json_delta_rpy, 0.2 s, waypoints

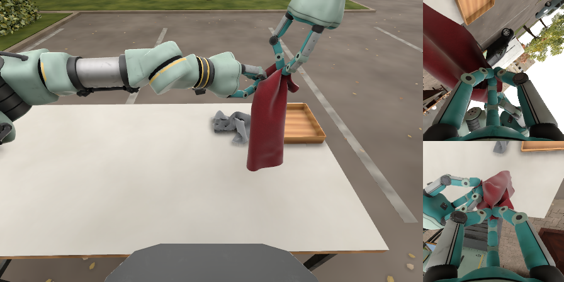R 522 -163 1205, 0 21 -98, -49 -85 -18, 1, tips 0 -12 144, 8 0 146, -6 1 146. L 559 -113 1157, 46 -83 -33, 89 40 22, 0, tips 0 8 148, 4 -4 146, -6 -7 148. Base. Head 0 45. Camera 108 0 1397, 70 0 -71, 0 -100 0

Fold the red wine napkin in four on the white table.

{"right": {"position": {"x": 0.0, "y": -0.1, "z": 0.1}, "rotation": {"roll": 0.0, "pitch": 0.0, "yaw": 0.1}, "grip": 0.14, "thumb": {"thumb_x": 0.0, "thumb_y": 16.5, "thumb_z": -10.3}, "index": {"index_x": -30.1, "index_y": -12.6, "index_z": -23.6}, "middle": {"middle_x": 27.3, "middle_y": -13.0, "middle_z": -22.1}}, "left": {"grip": 0.09, "thumb": {"thumb_x": 0.0, "thumb_y": -18.2, "thumb_z": -9.9}, "index": {"index_x": -16.8, "index_y": 10.9, "index_z": -12.8}, "middle": {"middle_x": 21.6, "middle_y": 14.7, "middle_z": -15.2}}, "base": {"forward": 0.0, "left": -0.1, "turn_left": 0.0}, "head": {"pan": 0.1, "tilt": 0.0}}
